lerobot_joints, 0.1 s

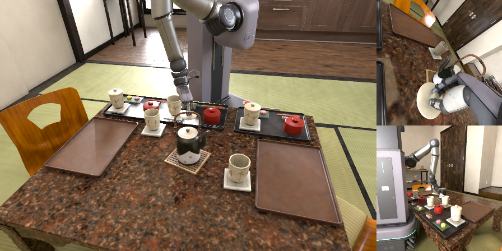R joints 30 133 59 140 -61 36 -24, 103 -393 451, 0 0 -100, 87 -49 0, 9, tips 12 28 105, 20 49 106, 5 51 105, -9 36 47. Torso joints 402. Base. Camera 721 -991 996, -58 56 -58, 71 71 -3
{"j1.pos": 29.6, "j2.pos": 132.7, "j3.pos": 59.2, "j4.pos": 139.5, "j5.pos": -60.8, "j6.pos": 36.2, "j7.pos": -24.1, "grip.pos": 12, "thumb_x.pos": 11.8, "thumb_y.pos": 28.0, "thumb_z.pos": 104.5, "index_x.pos": 20.1, "index_y.pos": 48.9, "index_z.pos": 105.9, "middle_x.pos": 4.9, "middle_y.pos": 51.0, "middle_z.pos": 105.1, "ring_x.pos": -8.6, "ring_y.pos": 35.8, "ring_z.pos": 47.0, "t1.pos": 402.3, "forward.pos": 0.0, "left.pos": 0.0, "turn_left.pos": 0.0}

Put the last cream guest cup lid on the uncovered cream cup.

{"j1.pos": 26.0, "j2.pos": 137.7, "j3.pos": 45.8, "j4.pos": 140.1, "j5.pos": -78.5, "j6.pos": 43.9, "j7.pos": -11.1, "grip.pos": 0, "thumb_x.pos": 13.4, "thumb_y.pos": 41.1, "thumb_z.pos": 100.3, "index_x.pos": 18.6, "index_y.pos": 42.0, "index_z.pos": 103.5, "middle_x.pos": 4.6, "middle_y.pos": 46.3, "middle_z.pos": 103.1, "ring_x.pos": -8.5, "ring_y.pos": 35.8, "ring_z.pos": 46.9, "t1.pos": 401.9, "forward.pos": 0.1, "left.pos": 0.0, "turn_left.pos": 0.0}
